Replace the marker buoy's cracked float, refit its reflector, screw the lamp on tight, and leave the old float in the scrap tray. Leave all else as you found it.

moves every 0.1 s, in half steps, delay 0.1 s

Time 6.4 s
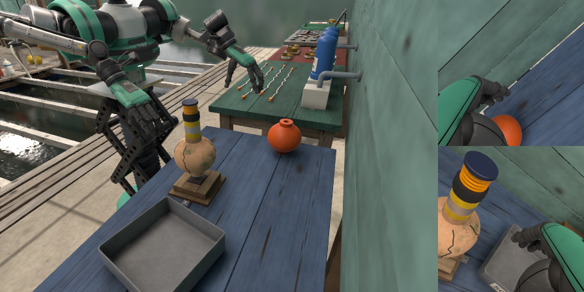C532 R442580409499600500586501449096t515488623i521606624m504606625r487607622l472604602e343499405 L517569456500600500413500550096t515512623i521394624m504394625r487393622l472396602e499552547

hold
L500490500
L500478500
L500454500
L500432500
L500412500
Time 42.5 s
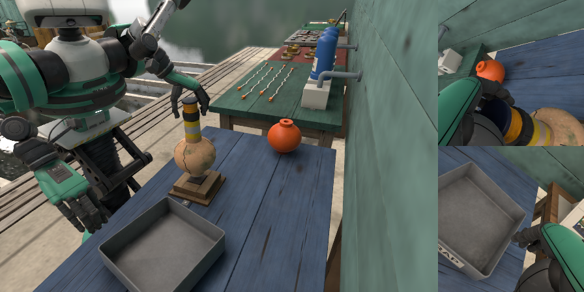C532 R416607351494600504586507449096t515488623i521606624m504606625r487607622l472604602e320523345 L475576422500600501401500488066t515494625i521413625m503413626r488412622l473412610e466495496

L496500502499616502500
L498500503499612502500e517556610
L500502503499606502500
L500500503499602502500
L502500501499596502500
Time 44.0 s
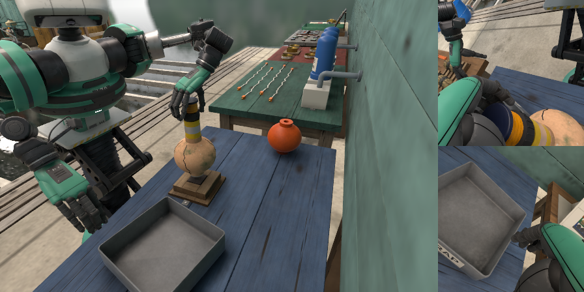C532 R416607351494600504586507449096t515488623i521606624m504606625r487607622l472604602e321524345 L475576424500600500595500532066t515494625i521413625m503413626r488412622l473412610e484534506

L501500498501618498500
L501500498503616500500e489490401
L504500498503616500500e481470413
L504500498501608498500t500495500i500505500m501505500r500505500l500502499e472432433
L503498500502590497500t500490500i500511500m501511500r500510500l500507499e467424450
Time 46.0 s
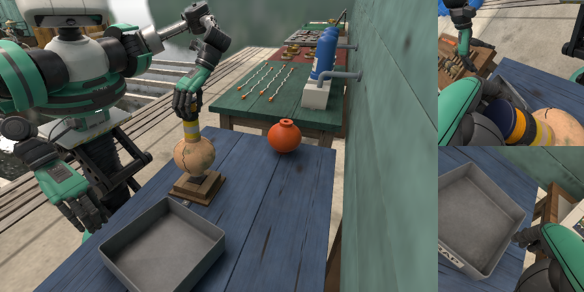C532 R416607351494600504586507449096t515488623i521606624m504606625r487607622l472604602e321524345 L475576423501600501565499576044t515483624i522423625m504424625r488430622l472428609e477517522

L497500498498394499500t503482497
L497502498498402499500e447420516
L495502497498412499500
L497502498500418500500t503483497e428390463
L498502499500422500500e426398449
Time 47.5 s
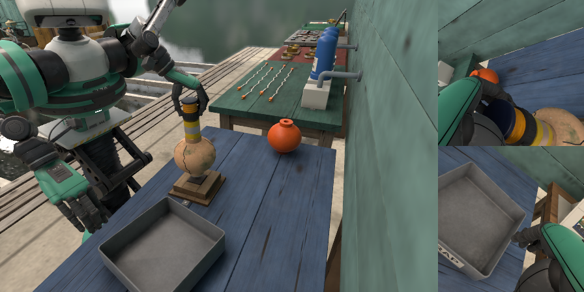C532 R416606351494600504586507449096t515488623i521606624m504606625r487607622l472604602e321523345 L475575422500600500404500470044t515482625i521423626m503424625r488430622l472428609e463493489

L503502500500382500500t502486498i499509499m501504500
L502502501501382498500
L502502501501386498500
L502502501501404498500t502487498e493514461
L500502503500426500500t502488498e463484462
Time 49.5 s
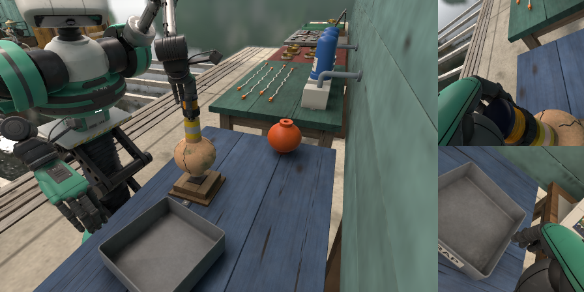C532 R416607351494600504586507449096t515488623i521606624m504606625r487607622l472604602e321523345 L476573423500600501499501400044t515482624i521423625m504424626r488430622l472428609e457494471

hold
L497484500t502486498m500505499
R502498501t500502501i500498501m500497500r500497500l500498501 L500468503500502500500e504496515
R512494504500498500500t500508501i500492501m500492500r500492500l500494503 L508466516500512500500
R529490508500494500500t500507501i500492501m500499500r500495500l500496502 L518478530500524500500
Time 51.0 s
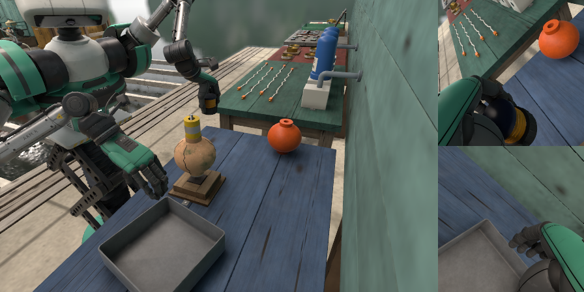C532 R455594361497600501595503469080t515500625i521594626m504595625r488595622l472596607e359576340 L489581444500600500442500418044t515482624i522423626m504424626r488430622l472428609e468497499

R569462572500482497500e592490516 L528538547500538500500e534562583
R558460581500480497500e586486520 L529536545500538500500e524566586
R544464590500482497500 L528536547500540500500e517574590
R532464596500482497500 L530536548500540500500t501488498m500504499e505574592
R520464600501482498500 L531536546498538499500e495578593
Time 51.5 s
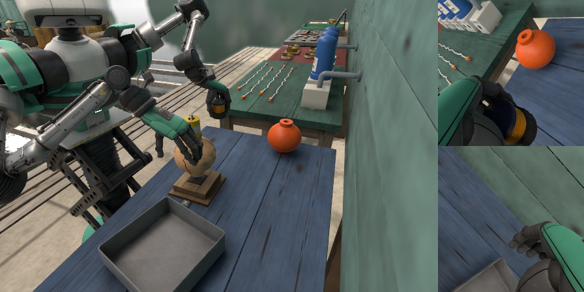C532 R473584382499600500599501486080t515499625i521594625m504595625r488595622l472595607e386575347 L497592457499600501416500446044t515482624i522423626m504424626r488430622l472428609e475516525

R511466601501484498500 L529538545498538499500e485580590
R506470602500484500500 L529540545500538497500e475582590
R504468604500484500500 L527544544501538498500m501504499e467578584
R505468600500484500500e540492523 L526550543500538500500e458572576
R504472594503486500500e555484544 L525560540500540500500e454566568
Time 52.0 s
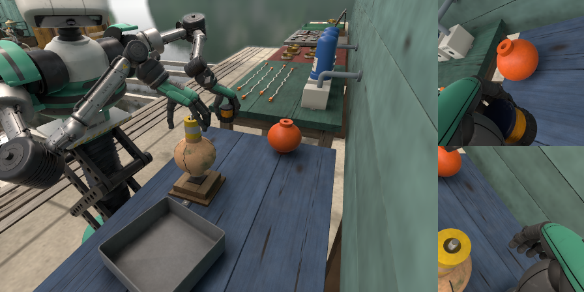C532 R475576408500600500600500501080t515499625i521594625m504595625r488595622l472595607e402571356 L505603468500600501403500476044t515483624i522423626m504424626r488430622l472428609e469536547

R503474576500488500500 L523572536498538499500e454552553
R500486554502492501500 L517592527498536499500e465542539
R502488528500496500500 L513602517498532499500e483530517
L504608508500528500500e498528499
L499604502500522500500e511524488
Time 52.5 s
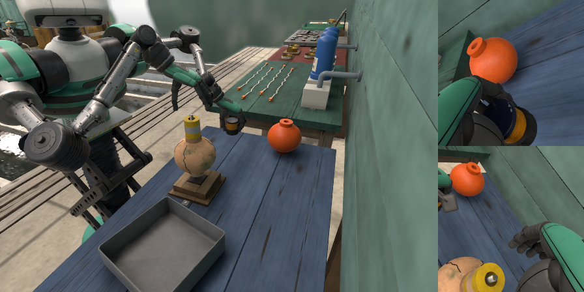C532 R476571423499600500600501508080t515499625i521594625m504595625r488595622l472595607e409569363 L510624476500600501400500508044t515483624i522423626m504424626r488430622l472428609e462546554

L498596499497518500500e518516481
L500576497497514500500e518510481
L501552498e514510483
L500536497500502500500
L498528499t502488498i499508499
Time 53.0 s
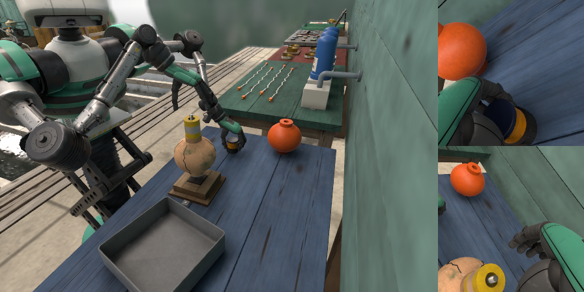C532 R476571423499600500600501508080t515499625i521594625m504595625r488595622l472595607e409568363 L510644476500600501402500520044t515483624i522423626m504424626r488430622l472428609e466550550

L498518499t501495500i499504500m500502500
L500508500t499500500i500499500m500499500
Lt499501500r500499500l500499500
Lt500501500i500498500m500498500r500498500l500498500
Lt500502500i500498500m500497500r500497500l500497500
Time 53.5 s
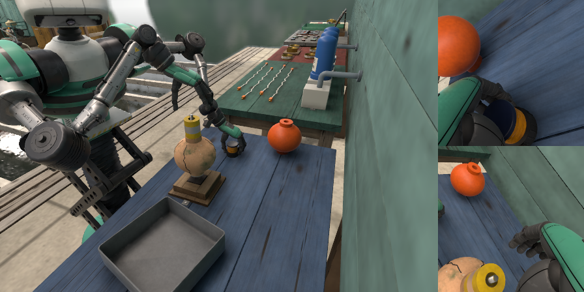C532 R476571423499600500600501508080t515499625i521594625m504595625r488595622l472595607e409569363 L510647476500600501402500520047t515485625i522422626m504423626r488430622l472428609e467551549

Lt500504500i500496500m500496500r500495500l500495500
Lt500504500m500496500r500489500l500490500
Ll501493500
Ll501496500
Ll500497500
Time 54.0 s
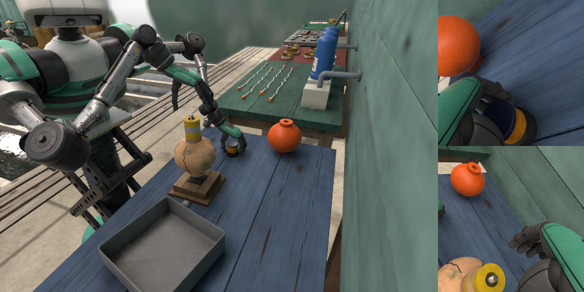C532 R476571423499600500600501508080t515499625i521594625m504595625r488595622l472595607e409569363 L510647476500600501402500520056t515489625i522418626m504418626r488418622l473418609e467551549

hold
hold
R497510500t500502500i500498500m500498500r500497500l500499501
R494522501t500505500i500496500r500493500l500495502
R494538501t500500499i500498500m500498500r500498500l500499501 Li499500500
R496548502t500503500i500496500m500495500r500497500l500497501
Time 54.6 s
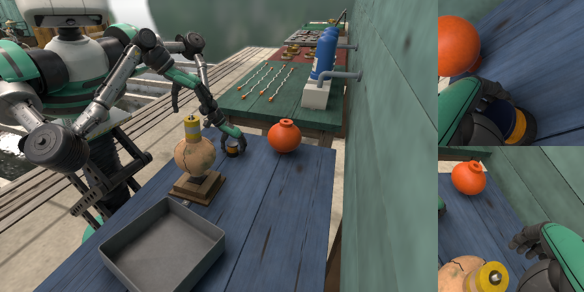C532 R475575423499600500600501509074t515503625i521591625m504593625r488591622l472592608e407571362 L510647476500600501402500520056t515489625i521418626m504418626r488417622l472415609e467551549

R497552500t500507500i500495500m500497500
R498548499t501520500i500489500m500495500r500494500l500496501
R500538500t500503500i500496500m500496500r500496500l500497500
R500526500t500502500i500494500m500491500r500492500l500493499
R499514502t499504500i500491500m500488500r500488500l499495499
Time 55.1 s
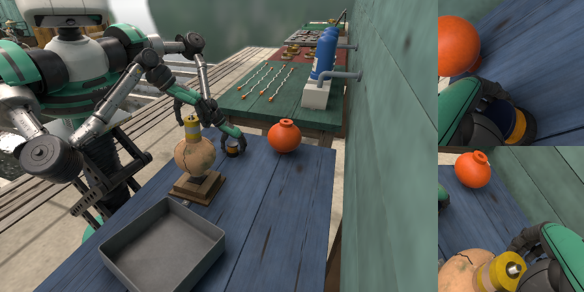C532 R475586423499600500600501509057t515512625i521582625m504585625r488584622l473583611e403577361 L510647476500600501402500520056t515489625i521418626m504418626r488417622l472415609e467551549

Rt500510500i500488500m500488500r500488500l499495498
Rt500510500i500495500m500489500r500490500l500493499
Rt500498500i500501500m500495500l500496500
Rt501510498i500494499m500498499r500497500l500495500
Rt502524494i500486497m500495498
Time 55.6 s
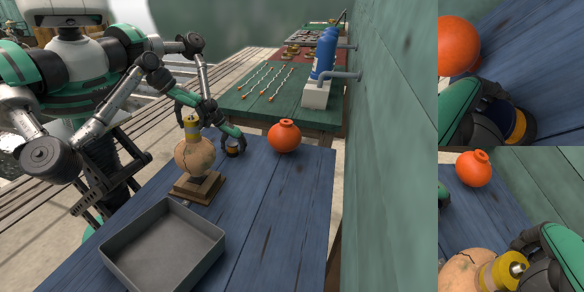C532 R475587423499600500600501508043t515517625i521576626m504574626r488570622l472574609e403577361 L510647476500600501402500520056t515489625i521418626m504418626r488417622l472415609e467551549

Rt503537488i499479495m500491497
R500496500m500490497
R500486500t503536488i499476494m500487496r500498500l500498500
R500472500t503535488
R500452500r500498500
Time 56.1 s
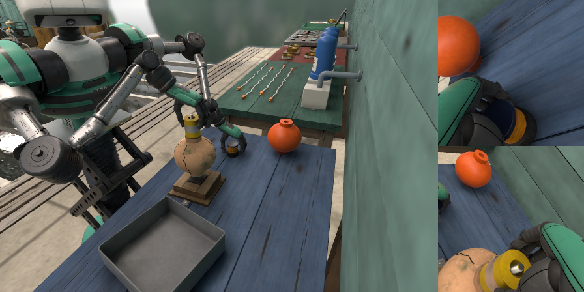C532 R475584423499600500600501508040t515520624i521575626m504575626r488568622l472570609e404576361 L510647476500600501402500520056t515489625i521418626m504418626r488417622l472415609e467551549

R500436500t503534489i500477494
R500424500t502532490
R499422502t502531490i500478495m501488497e526448499
R500434500t502530491i499479495e518442488
R498454499t502529492m501489497e510454490
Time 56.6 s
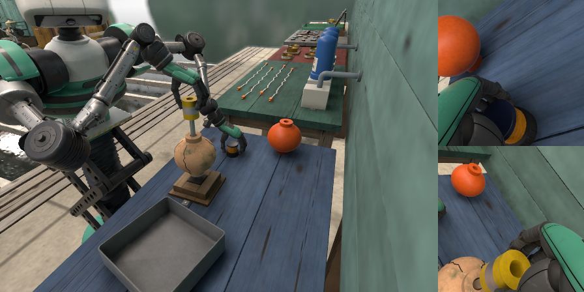C532 R475567423500600500600500508040t515520624i521575626m504575626r488567622l472570609e410565362 L510647476500600501402500520056t515489625i521418626m504418626r488417622l472415609e467551549

R498476499t503528492i499480496m500489497
hold
Rt502527492i500481496
hold
Rt502526493
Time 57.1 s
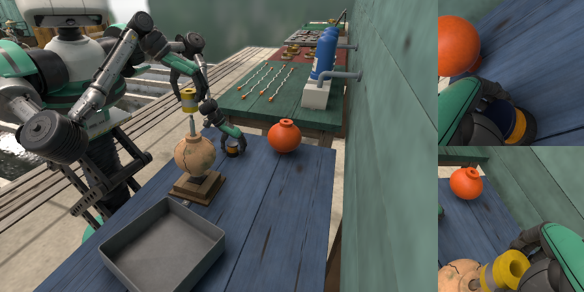C532 R475564423499600500600501508040t515520624i521575626m504575626r488567622l472570609e410562361 L510647476500600501402500520056t515489625i521418626m504418626r488417622l472415609e467551549

R501492498
R502478497e504482498
R514482483501504498500e498470486
R532506462501510498500e490480480
R549536442500516500500e482502480
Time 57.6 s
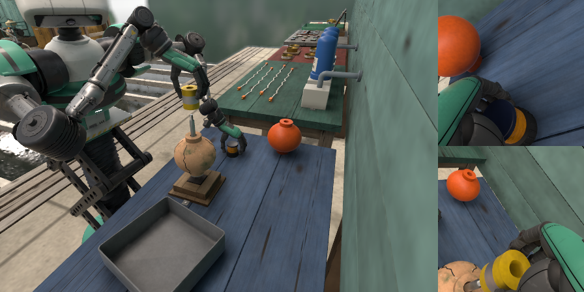C532 R478563419500600500600500505040t515520624i522575626m504575626r488567622l472570609e410558359 L510647476500600501402500520056t515489625i521418626m504418626r488417622l472415609e467551549

R556554435500518500500e483518486
R558562433500518500500e484522488
R558564433500518500500
R558562433500518500500
R558564433501518498500
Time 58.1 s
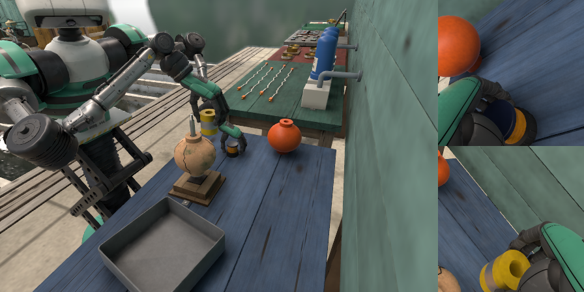C532 R493578403499600500599501490040t515520624i522575626m504575626r488567622l472570609e406563357 L510647476500600501402500520056t515489625i521418626m504418626r488417622l472415609e467551549

R558564433500518497500
R558564433498518499500
R556564435498516499500
R555568436500516500500
R552574441501518498500
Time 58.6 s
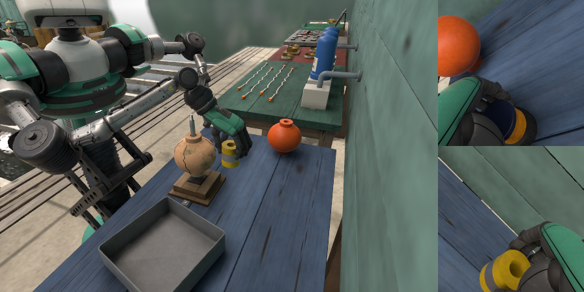C532 R507595386499600500597501475040t515520624i522575626m504575626r488567622l472570609e407567359 L510647476500600501402500520056t515489625i521418626m504418626r488417622l472415609e467551549

R546582449500516497500e510512520
R535592461500514497500t503527493
R525598471498512499500
R514606483500510500500
R508608496500508497500
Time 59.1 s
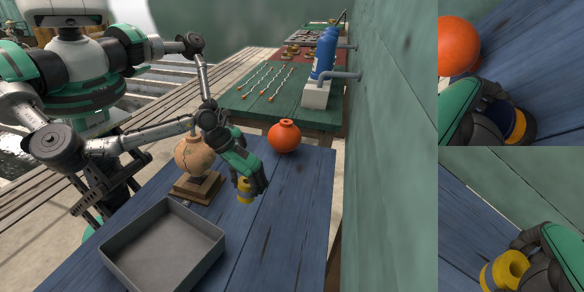C532 R515618376499600500593501464040t515520624i522575626m504575626r488567622l472570609e409572365 L510647476500600501402500520056t515489625i521418626m504418626r488417622l472415609e467551549

R502602501500506497500
R500592503498506499500
R500572500
R500552503500502500500
R499536502
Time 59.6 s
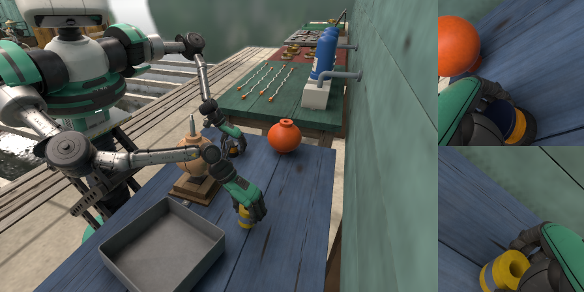C532 R516639376499600500592501460040t515519624i522575626m504575626r488567622l472570609e409579371 L510647476500600501402500520056t515489625i521418626m504418626r488417622l472415609e467551549

R499528502
R500520500t502514498i499491499m500495499
Rt500501500i500499500m500499500
Rt500499500i500501500m500501500r500501500l500501500
Ri500502500m500502500r500502500l500502500
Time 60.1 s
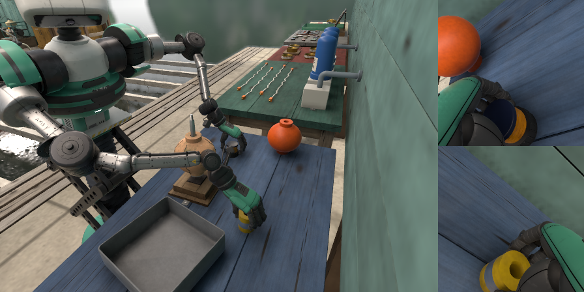C532 R516643376500600500592500460044t515517625i521576626m504575626r488568622l472570609e410580373 L510647476500600501402500520056t515489625i521418626m504418626r488417622l472415609e467551549

Rt500499500i500503500m500503500r500503500l500503500
Rt500498500i500503500m500503500r500504500l500504500
Rt500492500i500507500m500508500r500512500l500512500
Rt500494500i500504500m500505500r500512500l501510500
Rt500497500
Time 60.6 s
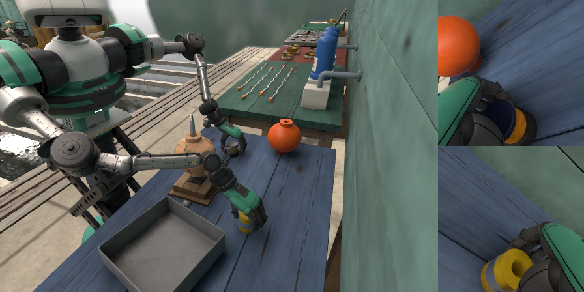C532 R516644376499600500592501460057t515511625i521583626m504583626r488579622l472581609e410581373 L510647476500600501402500520056t515489625i521418626m504418626r488417622l472415609e467551549

Rl500503500
Rm500499500
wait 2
R498484499t500494500i500506500m500506500r500507500l501504500e498492489 L500482500t500505500i500494500m500494500r500494500l500494500
R498466499t500489500i500511500m500512500r500512500l500511497e497488480 L500462500t500511500i500488500m500488500r500488500l500490498
R498438499i500510499r500511500e496482475 L500432500l500492498
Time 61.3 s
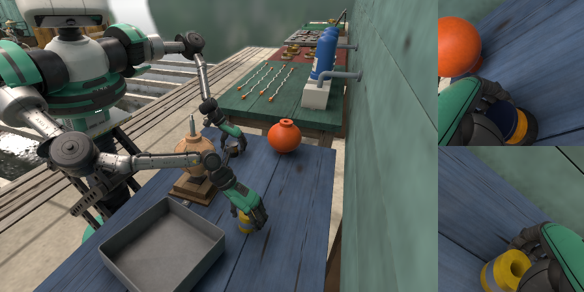C532 R516641376499600500592500460068t514505625i521589626m504588626r488589622l473590609e409579371 L510644476500600501402500520068t515494625i521411626m504412626r488411622l472408608e466550550

R492420504l500505498e492480470 L500410500
R470412511504494498500l500502500e472486453 L507394500498500499500l500498499
R444422519507488497500 L520394502497502500500t500501500
R422436523511484498500 L548406505493502503500
R411446528511480498500 L574422506488502503500
